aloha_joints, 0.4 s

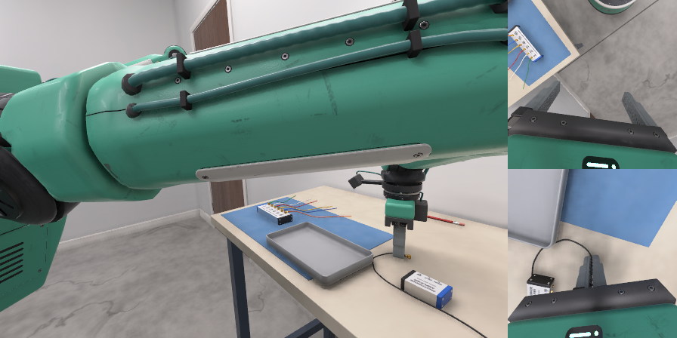R joints 24 96 -40 95 95 -74 -71, 431 -664 11, 0 1 -100, 95 -31 -1, 3. L joints 106 1 -78 60 -81 108 -117, 636 -72 312, 0 0 -100, -1 100 0, 110. Torso joints 532. Camera -103 -509 300, 95 27 -18, 26 -96 -8
[1.854, 0.011, -1.369, 1.051, -1.416, 1.880, -2.040, 1.00, 0.420, 1.678, -0.698, 1.657, 1.650, -1.289, -1.236, 0.03, 0.532]

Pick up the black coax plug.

[1.805, 0.072, -1.378, 1.261, -1.301, 1.644, -1.457, 0.36, 0.459, 1.741, -0.660, 1.693, 1.704, -1.361, -1.258, 0.00, 0.532]
